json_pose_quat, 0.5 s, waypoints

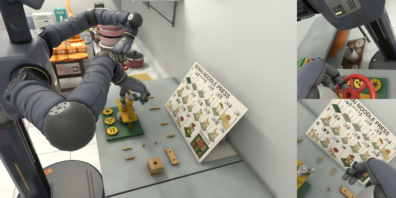R 409 -207 239, 0 1 -100, 100 7 0, 59, tips 15 10 124, 24 84 125, 6 84 125, -10 40 66, -21 39 59. L 423 81 266, 0 0 -100, 81 59 0, 11, tips 19 -29 124, 15 -65 125, 6 -45 62, -10 -42 56, -22 -42 51. Base. Camera 224 -850 726, 29 76 -57, 94 -34 4
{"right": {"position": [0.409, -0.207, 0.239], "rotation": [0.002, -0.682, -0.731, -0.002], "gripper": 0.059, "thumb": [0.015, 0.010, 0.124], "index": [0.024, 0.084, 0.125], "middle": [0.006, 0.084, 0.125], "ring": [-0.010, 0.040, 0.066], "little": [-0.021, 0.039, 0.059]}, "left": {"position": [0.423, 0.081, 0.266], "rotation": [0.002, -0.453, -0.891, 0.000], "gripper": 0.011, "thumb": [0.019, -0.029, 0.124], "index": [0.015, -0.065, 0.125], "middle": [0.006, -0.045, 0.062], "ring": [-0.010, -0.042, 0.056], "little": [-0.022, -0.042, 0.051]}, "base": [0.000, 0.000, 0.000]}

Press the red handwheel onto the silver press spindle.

{"right": {"position": [0.397, -0.288, 0.198], "rotation": [0.000, -0.449, -0.894, -0.004], "gripper": 0.060, "little": [-0.022, 0.040, 0.059]}, "left": {"position": [0.421, -0.036, 0.276], "rotation": [0.002, -0.457, -0.889, 0.000], "gripper": 0.000, "thumb": [0.018, -0.054, 0.114], "index": [0.020, -0.038, 0.114], "middle": [0.006, -0.045, 0.063]}}
